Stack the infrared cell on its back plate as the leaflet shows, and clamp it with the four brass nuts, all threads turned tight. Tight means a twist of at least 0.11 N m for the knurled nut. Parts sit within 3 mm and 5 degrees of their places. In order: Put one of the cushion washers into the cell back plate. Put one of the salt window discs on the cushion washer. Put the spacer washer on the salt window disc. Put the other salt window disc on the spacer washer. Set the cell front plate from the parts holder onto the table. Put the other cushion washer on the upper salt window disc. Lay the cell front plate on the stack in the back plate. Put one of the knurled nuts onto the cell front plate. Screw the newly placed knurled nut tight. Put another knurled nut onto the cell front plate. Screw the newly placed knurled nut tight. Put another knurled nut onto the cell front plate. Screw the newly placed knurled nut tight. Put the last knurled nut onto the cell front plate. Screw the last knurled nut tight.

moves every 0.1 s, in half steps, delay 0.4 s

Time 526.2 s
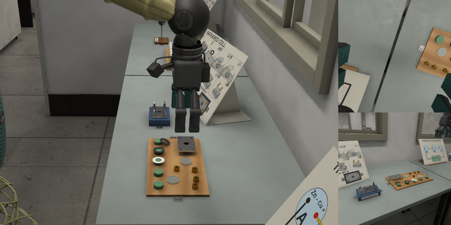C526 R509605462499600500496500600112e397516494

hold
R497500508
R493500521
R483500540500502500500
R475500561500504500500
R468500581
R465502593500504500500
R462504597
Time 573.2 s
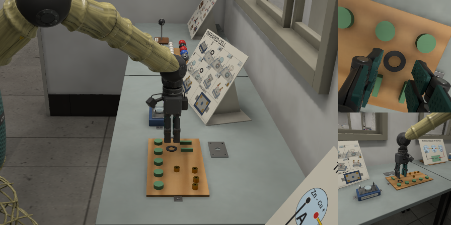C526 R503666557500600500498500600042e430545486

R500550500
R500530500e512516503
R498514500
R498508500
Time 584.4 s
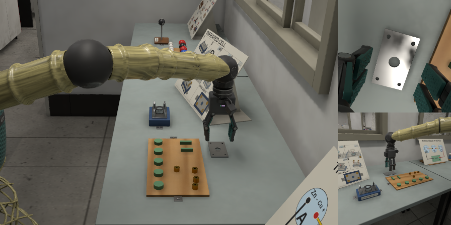C526 R543667560500600500400500498069e452581487

hold
R498532500
R498562502
R500560502
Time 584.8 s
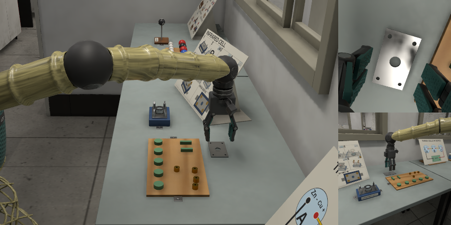C526 R543667560500600500400500498069e452582486

R500532500
R498510500
R498506500
hold
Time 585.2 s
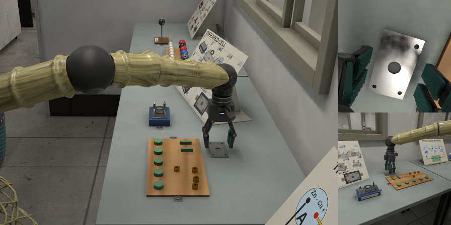C526 R543676560500600500400500498069e454585486

hold
R500498500500500500482
hold
hold
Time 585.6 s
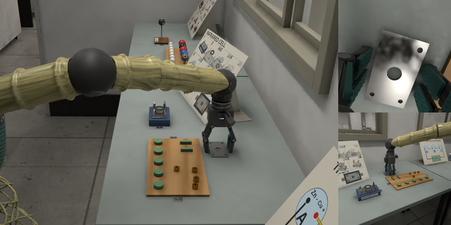C526 R543678560500600500400500498069e454587487

hold
hold
hold
R500486502500500500490
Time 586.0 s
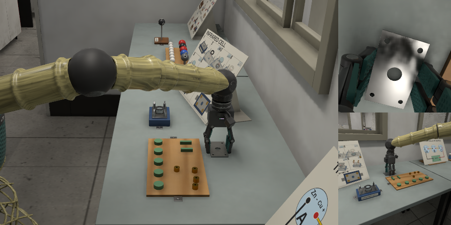C526 R543678560500600500400500498058e454587487

R499468504e496490497
R488444514e490474497
R475432527e486462504
R458436552e486456514
R441454574e487458524
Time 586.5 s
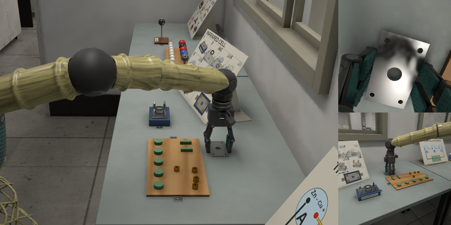C526 R543677560500600500400500498058e454586487

R434470583e488464530
R430478585e490468531
R430482583e492472535
R430486585e491472539
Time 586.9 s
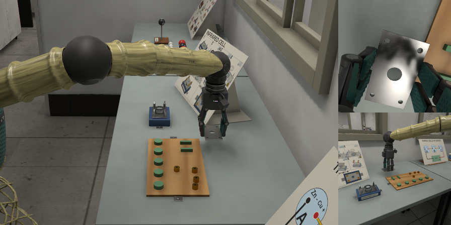C526 R536665568500600500400500498058e452579487

R430488585e491476541
R430490587e491478545
R430494585e494482547
R432498583
